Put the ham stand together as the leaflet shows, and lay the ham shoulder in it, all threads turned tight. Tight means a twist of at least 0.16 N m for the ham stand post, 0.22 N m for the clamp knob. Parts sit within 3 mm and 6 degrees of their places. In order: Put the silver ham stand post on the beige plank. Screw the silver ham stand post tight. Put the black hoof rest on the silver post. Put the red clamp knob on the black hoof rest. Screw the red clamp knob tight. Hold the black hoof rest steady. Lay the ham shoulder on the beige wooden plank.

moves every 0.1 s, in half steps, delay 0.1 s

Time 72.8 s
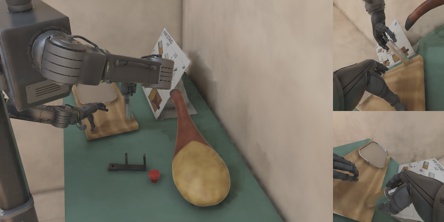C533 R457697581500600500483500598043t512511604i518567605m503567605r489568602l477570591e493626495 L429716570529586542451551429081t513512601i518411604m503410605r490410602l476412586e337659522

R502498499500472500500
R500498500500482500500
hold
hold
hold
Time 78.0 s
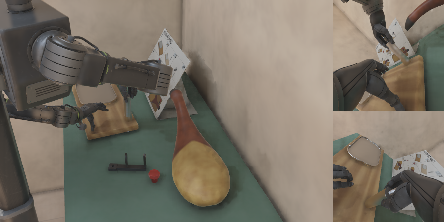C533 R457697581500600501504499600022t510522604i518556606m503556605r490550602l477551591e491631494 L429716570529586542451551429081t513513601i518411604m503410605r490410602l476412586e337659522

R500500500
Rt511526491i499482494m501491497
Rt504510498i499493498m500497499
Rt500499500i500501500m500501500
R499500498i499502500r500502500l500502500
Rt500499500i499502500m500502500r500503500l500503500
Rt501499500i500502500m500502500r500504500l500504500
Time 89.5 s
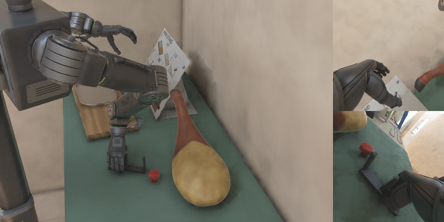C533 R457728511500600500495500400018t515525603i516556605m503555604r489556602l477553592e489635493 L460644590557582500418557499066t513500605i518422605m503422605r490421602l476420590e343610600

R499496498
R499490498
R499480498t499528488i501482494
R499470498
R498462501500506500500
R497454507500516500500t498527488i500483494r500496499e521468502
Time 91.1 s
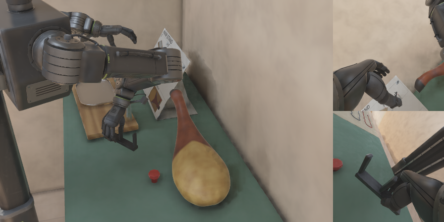C533 R453702522500600500442500418018t512523604i517555605m503554605r489558602l477553592e499619491 L460644590557582500418557499066t513500605i518422605m503422605r490421602l476420590e343610600

R488442528501548502500
R488442528501548502500
R489442530500548500500
R488442528500546500500
R490448527500542500500
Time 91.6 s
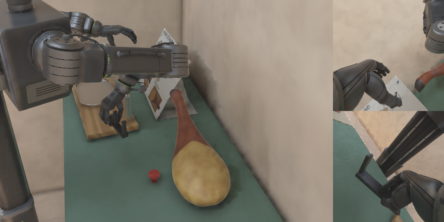C533 R451689528500600500417500444018t512523604i517555605m503554605r489558602l477553592e504614487 L460644590557582500418557499066t513500605i518422605m503422605r490421602l476420590e343610600

R492456520500534500500
R495470513498524501500
hold
R498492501501506502500
hold
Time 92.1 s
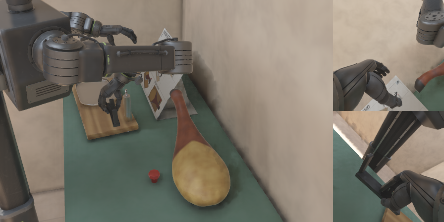C533 R449681533500600500406500465018t512523604i517555605m503554605r489558602l477553592e506610485 L460644589557582500418557499066t513500605i518422605m503422605r490421602l476420590e343610600

hold
hold
B501503497
B503512487
B507525474
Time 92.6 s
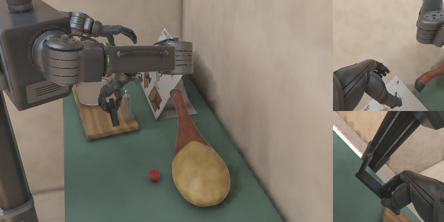C533 R449681533500600501406500466018t512523604i517555605m503554605r489558602l477553592e506610485 L460644589557582500418557499066t513500605i518422605m503422605r490421602l476420590e343610600

B510537462
B512545454
B514548450
B514548450
B513544455
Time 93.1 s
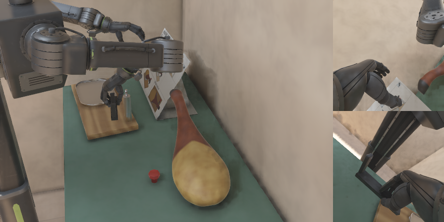C533 R449681543500600500402500478018t512523604i517555605m503554605r489558602l477553592e499610489 L467644598557582492418557510066t513500605i518422605m503422605r490421602l476420590e354610626

B510536463
Rt501523492m501493497r501496499 B507524474
B503512487
hold
hold
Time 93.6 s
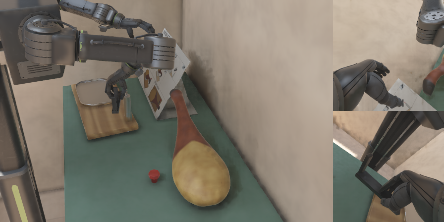C533 R452681555500600500400500492018t512523604i517555605m504554605r489558602l477553592e494610492 L477644606555582484420557521066t513500605i518422605m503422605r490421602l476420590e366610646

hold
hold
hold
hold
hold
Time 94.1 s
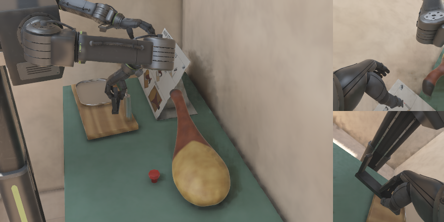C533 R452681554500600500400500492019t512523604i517555605m504554605r490558602l477553592e494610492 L476644606555582485420557521066t513500605i518422605m503422605r490421602l476420590e366610646

hold
hold
hold
R492498481500508500500
R482498461500518500500
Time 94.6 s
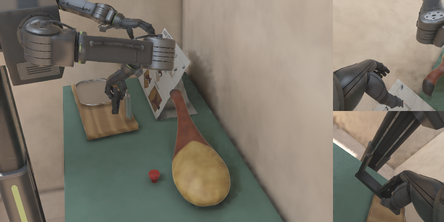C533 R452681554500600501400500492019t512523604i517555605m504554605r490558602l477553592e494610492 L476644605555582485421557521066t513500605i518422605m503422605r490421602l476420590e366610646

R471498432500530500500
R464500411500540500500
R459500401500546500500e510482397
R457498408500548500500e506480401
R464496442500548503500e502482430
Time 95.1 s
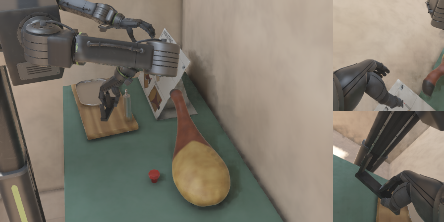C533 R446681540501600501401501514018t512523604i517555605m504554605r490558602l477553592e496608477 L476644605555582485421557521066t513500605i518422605m503422605r490421602l476420590e366610646

R472496488500548503500e501490467
R487498541500548503500e502496513
R498500580498548501500t502523491r500496499
R508500602500548500500
R514498610500550500500
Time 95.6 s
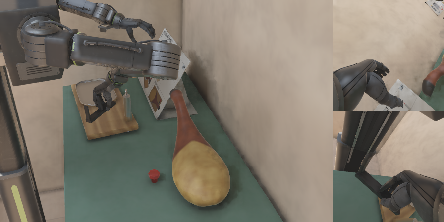C533 R442681539500600500413500549018t513523604i517555605m504554605r490558602l477553592e497606472 L476644605555582485420557521066t513500605i518422605m503422605r490421602l476420590e366610646

R521498610502550499500t501524491i500487496m500493497
R524498610503550500500
R527498608502548499500
R527498604502548499500
R522498590502540499500
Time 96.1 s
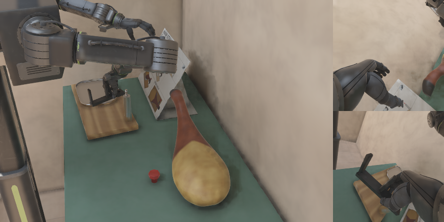C533 R446681563500600499436500577018t514524604i518555605m504554604r489557602l477553592e495609486 L476644605555582485420557521066t513500605i518422605m503422605r490421602l476420590e366610646

R518498571502532499500e487514541
R510498542502520499500e493504525
R506498518
hold
hold
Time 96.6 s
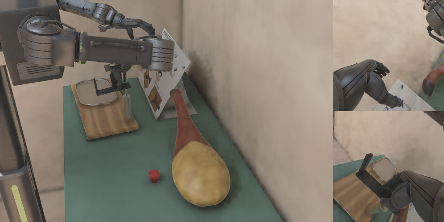C533 R449681577500600499454500589018t514524604i518555605m504554604r489557602l477553592e493612494 L476644606555582485421557521066t513500605i518422605m503422605r490421602l476420590e366610646

hold
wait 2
R499500498501498502500
R499502498499496506500t500523491i499487495
R500504500499494508500
R500506500498494511500
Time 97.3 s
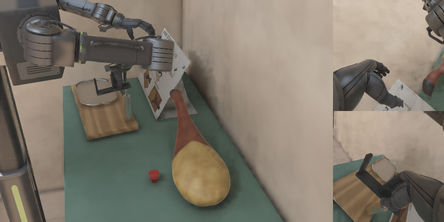C533 R450681577499600500453500588018t513524604i518555605m504554604r489557602l477553592e493612494 L476644605555582485421557521066t513500605i518422605m503422605r490421602l476420590e366610646

R500506500497494510500
R500508500497496507500t500525490i500486495
R500508500
R499510498
R498510497
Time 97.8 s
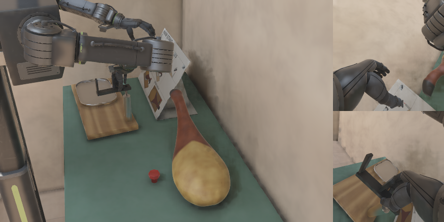C533 R450683578493600498450499587018t513524604i518555605m504554604r489557602l477553592e492613495 L476644605555582485421557521066t513500605i518422605m503422605r490421602l476420590e366610646

R498512497
R499512498
R499514498
R499512498
R499512498
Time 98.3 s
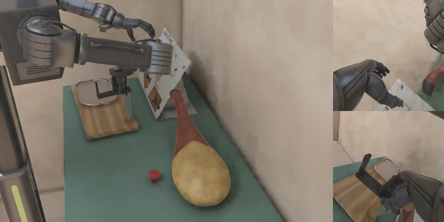C533 R450686578493600498450499587018t513524604i518555605m504554604r489557602l477553592e492615495 L476644605555582485421557521066t513500605i518422605m503422605r490421602l476420590e366610646

R499512498
R499512498
R499512498
R500512497
R499510496
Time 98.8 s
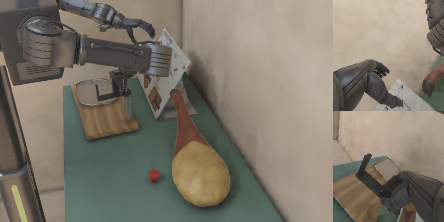C533 R450688578493600498450498587018t513524604i518555605m504554604r489557602l477553592e491617496 L476644605555582485421557521066t513500605i518422605m503422605r490421602l476420590e366610646

R499508496
R499506498
hold
R499500498
hold
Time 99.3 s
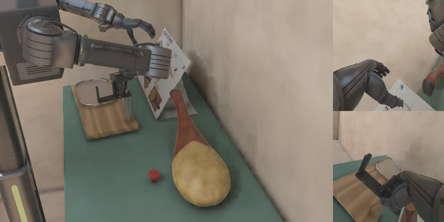C533 R450690578493600498450498587018t513524604i518555605m504554604r489557602l477553592e491618496 L476644605555582485421557521066t513500605i518422605m503422605r490421602l476420590e366610646

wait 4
Rt499513496i499493498m500496498r500498500
R499496498t499500500i500499500m500499500r500499500
R499488498t500499500i500501500m500501500r500501500l500501500
R500478497t500499500i500502500m500502500r500502500l500502500e506482501
R502460499t500499500i500503500m500503500r500503500l500503500e509472499
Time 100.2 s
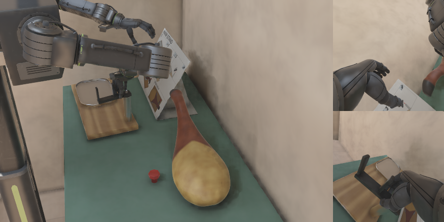C533 R450690578493600498450498587021t513521605i518556605m504555605r489558602l477553592e491618496 L476644605555582485421557521066t513500605i518422605m503422605r490421602l476420590e366610646

R502442499t500498500i500503500m500503500r500503500l500504500e512462496
R503430500t500492500i500509500m500509500r500508500l500513500e513456494
R503424498t500487500i500514500m500514501r500511500l499517500e513454491
R507430490500502500500t500483500i500518500m500516501r500516500l499517499e513456484
R514444478500506500500t500485500i500514500m500514500r500513500l500512498e514464471
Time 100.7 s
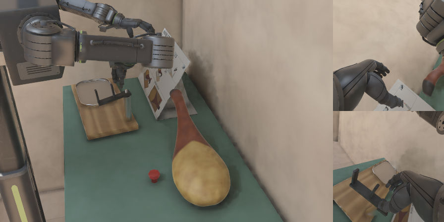C533 R451677578493600498450499587042t513512605i518568605m504567605r489568603l477569593e493610495 L476644605555582485421557521066t513500605i518422605m503422605r490421602l476420590e366610646

R523476452500514500500m500509500e516474447
R532510424500522500500l501504498e515494424
R538536402499528498500l500502499e512512399
R543550391499532498500
R545558387500532497500l500500501
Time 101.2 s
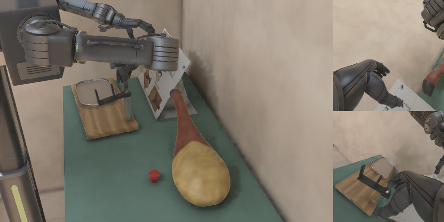C533 R457675565494600499463499593066t513500604i518579605m504578605r489579603l477579590e496606482 L476644606555582485421557521066t513500605i518422605m503422605r490421602l476420590e366610646

R546560384499532496500
R546562384498532497500l500501500
R546560384498534497500l500501500
R547562386498534497500
R544560386498534497500
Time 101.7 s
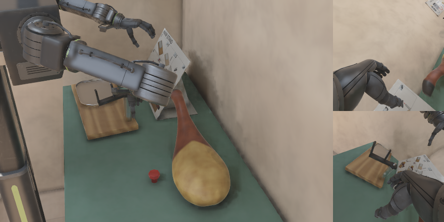C533 R467687543495600500484499599066t513500604i518579605m504578605r489579603l477579590e492614454 L476644605555582485421557521066t513500605i518422605m503422605r490421602l476420590e366610646

R546560384498534497500
R544560386499534496500
R547560386499534496500
R547562386499532496500
R545560387499532498500
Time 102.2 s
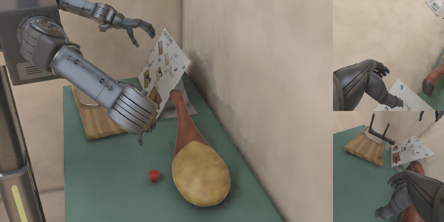C533 R478701516498600501513500599066t513500604i518579605m504578605r489579603l477580590e480619431 L476644605555582485421557521066t513500605i518422605m503422605r490421602l476420590e366610646

R545558390499532498500
R538548405498528497500
R528538426498522497500
R516522457
R508510480
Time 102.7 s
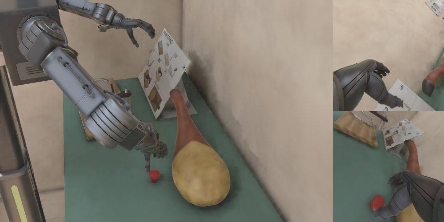C533 R486712497499600500531500595066t513500604i518579605m504578605r489579603l477580590e469619419 L476644605555582485421557521066t513500605i518422605m503422605r490421602l476420590e366610646

hold
hold
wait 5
R498500501
R500500503
hold
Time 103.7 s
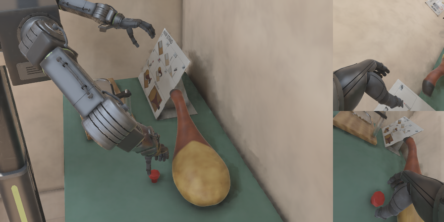C533 R487713494500600500534500594066t513500604i518579605m504578605r489579603l477580590e468619419 L476644605555582485421557521066t513500605i518422605m503422605r490421602l476420590e366610646

hold
hold
R497514500502502499500t499503500i499497500m500497500r500498500l500499501
R497530500t499505500i499494500m500495500r500496500l500497501
R496542498t500505500l500496501
R499542498i500498500m500499500r500496500l500497501
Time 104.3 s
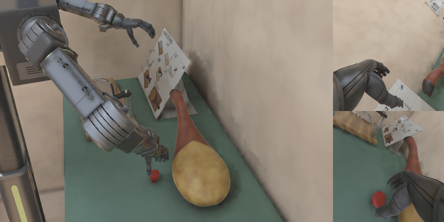C533 R487714495500600500534500594064t513501604i518577605m504577605r489578603l477579590e468621419 L476644605555582485421557521066t513500605i518422605m503422605r490421602l476420590e366610646

R497536500t501513500i500494500m500497500
R499526498t500503500i500498500m500499500
R497516500t500510500i500494500m500496500
R500506500t499495500i500502500m499500500l499503499
hold
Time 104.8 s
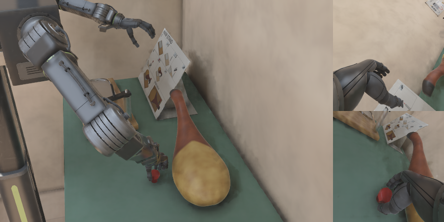C533 R487722495500600500535500594048t513511605i517570605m504572605r489573603l478573592e467626421 L476644605555582485421557521066t513500605i518422605m503422605r490421602l476420590e366610646

Rt500494500m500501500
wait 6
R499500498
hold
hold
Rt500504500i500495500m500495500r500495500l500497500 L494508499500498500500
Rl500497500 L489518498
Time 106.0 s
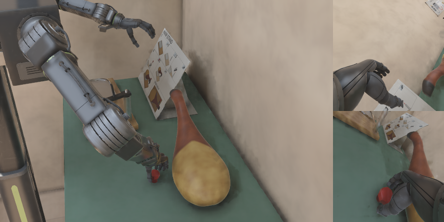C533 R487723495500600500535500594053t513507605i517572605m504572605r489573603l477574592e467627421 L476644605555582485421557521066t513500605i518422605m503422605r490421602l476420590e366610646

Rt500504500i500495500m500495500l499498499 L483524497500496500500
Rt500504500i500495500m500495500r500495500 L482528498500496500500
Rt500504500i500495500m500495500r500495500 L479536498501494502500
Rt500504500i500495500m500495500r500495500l500498499 L476546497501494502500
Rt500504500i500495500m500495500r500494500l500495500 L472552495501492502500
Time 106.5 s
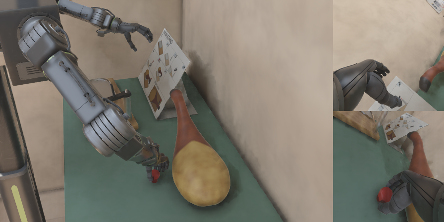C533 R487723495500600500535500594040t513512605i517564605m504565605r489566603l477570592e467627421 L474649605555582486420557519066t513500605i518422605m503422605r490421602l476420590e364612645

R499498498t500504500i500495500m500495500r500494500l500494500 L470552496501492502500
R499494498t500499500i501500500m500494500r500494500l500494500 L468552496501492502500
R499486498t500505499i500498499m500499499r500495500l500492500 L469554498501492502500
R497476500t501515497i500494498m500498498 L470556496501492502500
R498462501t501524494i499489498m500496498 L470556496500492503500
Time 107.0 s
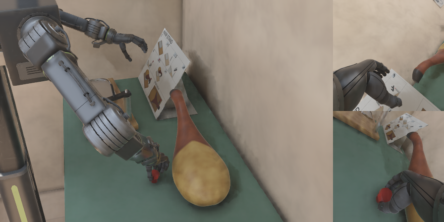C533 R487722494500600500535500594035t513512605i518561605m504560606r489557603l477562591e467626421 L468661604555583490418556514066t513500605i518422605m503422605r490421602l476420590e357621640

R498440501500498500500t501523494i500489498m500494498 L469554495500492503500
R499420498500496500500i500487497m500492498r500499500l500498500e511438480 L468554496501492502500
R499396498500492500500i500485497m500491498 L468554496501492502500
R499378498500490500500 L470554496501492502500
R497366500501490502500t502521495i499486497 L470554496500492503500
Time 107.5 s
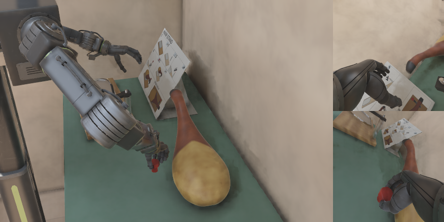C533 R487708494501600500533500595032t512517604i518561605m503561605r489555603l477557592e468616417 L461673604555583493417555510066t513500605i518422605m503422605r490421602l476420590e350630632

R497366502501490502500 L470554496501492502500
R492376513501488502500 L470554496501492502500
R485394530501488502500 L470556496500492500500
R475424562500488503500 L470556496498492501500
R467456592498488501500 L470556496500492503500
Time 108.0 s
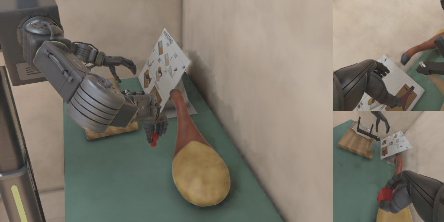C533 R487681496501600501525499597032t512516604i518561606m503561606r489555603l477556592e464602410 L455684603554584497416554505066t513500605i518422605m503422605r490421602l476420590e343639621

R460480614500488500500 L470554496501492502500
R457492626500490500500e594528595 L472554498501492502500
R454496628502490499500e591534612 L470554496501492502500
R452498630502490499500e584536622 L469554498500492503500
R453498631503490500500 L470554496500492503500
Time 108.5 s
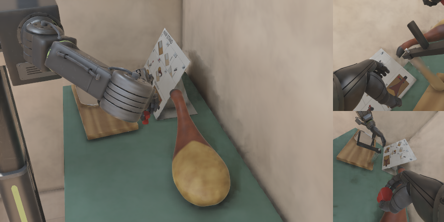C533 R479675519500600500517500599032t512516604i518561606m503561606r489555603l477556592e480606426 L449696603554584500416554500066t513500605i518422605m503422605r490421602l476420590e337645609

R453498631503490500500 L470552496501492502500
R453498631502490499500 L475546496501492502500
R452500630502490499500e536534644 L479536498
R453498631502488499500e525524646 L483530497500496500500
R455498630502488499500e514516644 L486526498500496500500
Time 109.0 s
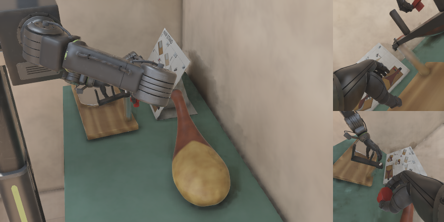C533 R470675545500600500510500599032t512516604i518561606m503561606r489555603l477556592e493614456 L444706602552585503415553495066t513500605i518422605m503422605r490421602l476420590e334650596

R455498630500490500500 L489518498
R456498624500490500500
R462498605503492500500
R469500581503494500500
R482500547502496499500
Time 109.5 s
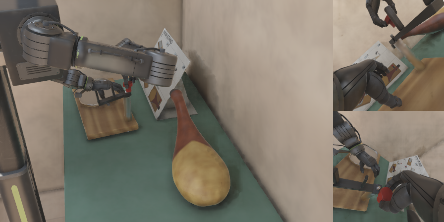C533 R459675575500600500501500600032t512516604i518561606m503561606r489555603l477556592e493617486 L442711602552585504415552494066t513500605i518422605m503422605r490421602l476420590e334651592

hold
hold
hold
hold
hold
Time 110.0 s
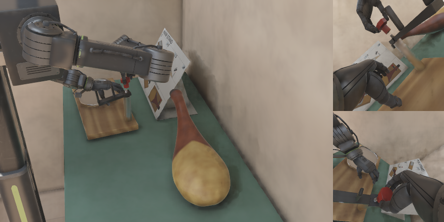C533 R457675581500600500500500600032t512516604i518561606m503561606r489555603l477556592e492618492 L442711602552585504415552494066t513500605i518422605m503422605r490421602l476420590e334651592

hold
hold
L500500500
L501500502
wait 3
R499500498501500502500
R499502498502500503500
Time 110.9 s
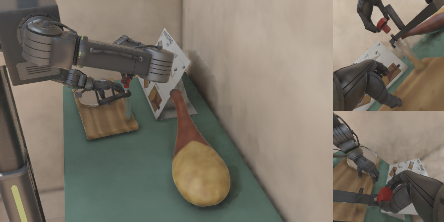C533 R457675581500600500500500600032t512516604i518561606m503561606r489555603l477556592e492618492 L442711602552585504415552494066t513500605i518422605m503422605r490421602l476420590e334651593

R500504500505500507500
R502506499505500511500
R502508499506500513500
R499508498
R499510498
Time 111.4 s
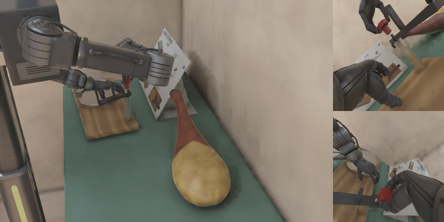C533 R457676581494600503500497600032t512516604i518561606m503561606r489555603l477556592e492620490 L442711602552585504415552494066t513500605i518422605m503422605r490421602l476420590e334651593

R499510498501500502500
R499512498
R499512498
R499512498
R499512498
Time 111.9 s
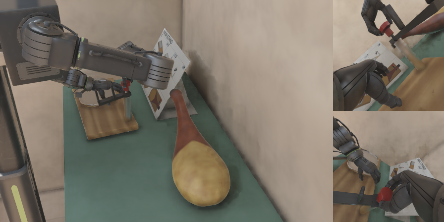C533 R457679581493600504500496600032t512516604i518561606m503561606r489555603l477556592e491622489 L442711602552585504415552494066t513500605i518422605m503422605r490421602l476420590e334651593

R499510498
R499508498
R499506498
hold
hold
hold
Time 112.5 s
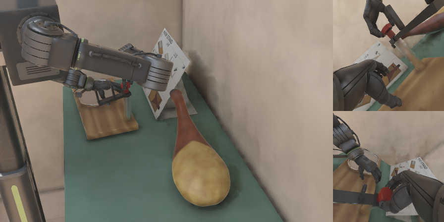C533 R457681581493600504500496600032t513516604i518560605m503561605r489555603l477556592e491623489 L442711602552585504415552494066t513500605i518422605m503422605r490421602l476420590e334651593

Rt503521495i499486496m501491497
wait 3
R500500500495500493500t501511498i499493499m500496499 L500508500
R498498501492500486500t500501500i500500501m499500500 L500516500
R493498500493500490500t500499500i500501500m500501500r500501500l500501500e501486522 L500524500
R487498499496500501500t500499500i500501500m500502500r500502500l500502500 L500526500
R476500497498500511500t500499500i500502500m501502500r500503500l500503500 L499524498
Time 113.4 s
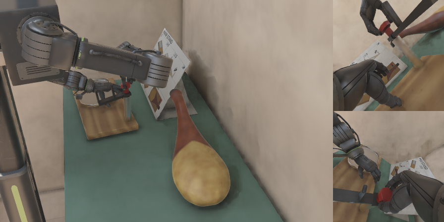C533 R456681581498600501500499600035t513514605i518562606m503562606r489555603l477557592e491622491 L442714603552585504415552494066t513500605i518422605m503422605r490421602l476420590e335652591

R468498496500500517500t500498500i500503500m500503500r500504500l500504500 L499520498
R463498492499500520500t500493500i500508500m500508500r500510500l500513500 L499514498
R461500486501500522500t500491500i500510500m500511500r500516499l500516500 L499512498
R471502476t500493500m500508500r501514499 L500512500
R491502470r501510499 Lt501503500
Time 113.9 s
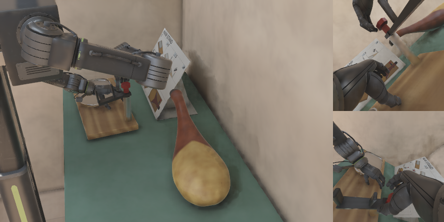C533 R449681580485599500500500600052t513507605i518571606m503572606r489570602l477573592e490623491 L441716602552585504415552494063t512497605i518422605m503422605r490421602l476420590e336654590

R518500477500500503500t500499500r501502500 Lt501504500
R544500489r500498500 Lt501505500
R559502497 Lt501506499
R568502499r499494500 Lt501507499
R571502496m499496499r499493500 Lt501508499
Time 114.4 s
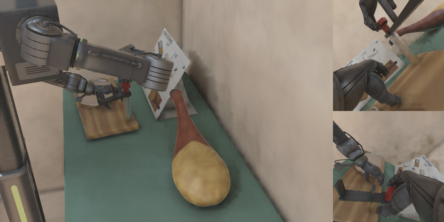C533 R454681577483599500499499600058t513505605i518573606m504579606r490577602l477576591e492622486 L441716603551586504415551493062t513496605i518422605m503422605r490421602l476420590e336654591

R564500501m499493499r500497500 Lt500509499
R525500514i499494500m500495499r500500501e502488513
R475500527i499493500m500499500r500501500e493502535 Lt501509499
R429500524i500498500 Lt502509499
R405500508 Lt502509499
